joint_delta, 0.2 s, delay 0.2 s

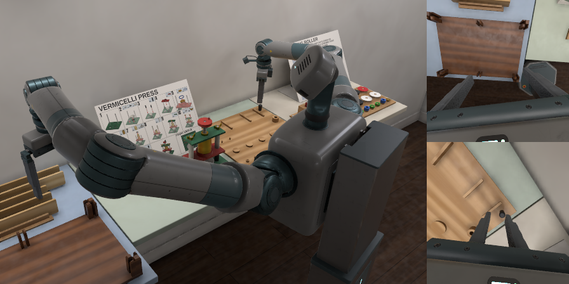R joints 98 61 -110 61 -80 81 -31, 639 -638 83, 0 1 -100, 50 -87 -1, 37. L joints -16 123 20 97 122 -88 17, 501 518 341, 0 0 -100, 0 -100 0, 128. Torso joints 676. Base. Camera -373 969 1080, 52 -65 -56, -77 -64 3

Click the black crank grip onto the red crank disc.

R490494502470500493451500 B500500500
